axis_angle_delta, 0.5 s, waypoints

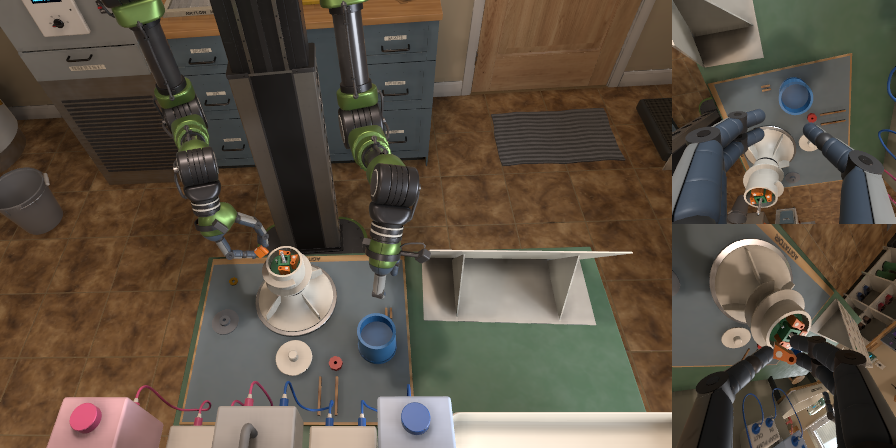R 455 -22 1057, 10 58 -81, -59 69 42, 19, tips 0 -20 145, 12 15 146, -12 19 147. L 582 266 1084, 0 0 -100, 94 -33 0, 42, tips 0 30 145, 12 -29 147, -12 -29 147. Base. Camera 1101 234 1983, -60 -6 -80, 2 100 -9

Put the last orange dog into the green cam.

right position: 0.5 1.3 0.8; rotation: -0.52 -0.13 0.85 41.3; gripper: 0.4; thumb: 0.0 0.3 -0.1; index: 0.0 0.0 0.0; middle: 0.0 -0.6 -0.1
left position: 0.0 0.0 0.0; rotation: 0.81 -0.40 -0.43 0.6; gripper: 4.1; thumb: 0.0 0.0 0.0; index: 0.0 0.0 0.0; middle: 0.0 0.0 0.0
base: 0.0 -0.1 0.0
